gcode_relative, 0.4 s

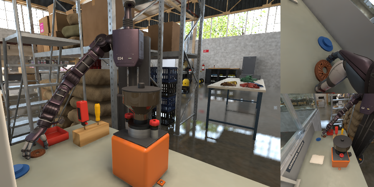R 502 -312 11, 1 -1 -100, 98 -18 1, 75, tips 13 -5 104, 19 83 105, 6 83 105, -9 34 56, -18 33 50. Base. Camera 1028 297 409, -96 -21 -18, -22 98 0

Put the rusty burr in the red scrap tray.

G91 G1 X0.7 Y-0.3 Z0.9 A0.0 B0.0 C0.0 S54.0
M100 (thumb) 0.0 12.5 0.1
M100 (index) 0.0 -13.1 0.0
M100 (middle) -0.5 -12.8 -0.7
